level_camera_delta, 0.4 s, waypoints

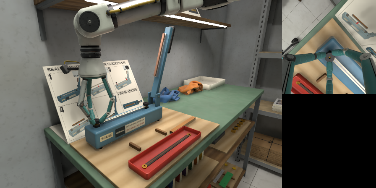R -148 239 521, 0 100 0, 45 0 89, 17, tips 0 -15 199, 17 4 199, -11 8 199. Camera 342, 0 28 96, 100 0 0

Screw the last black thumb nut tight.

R498498501500511500485t500512496i482498495m509486495
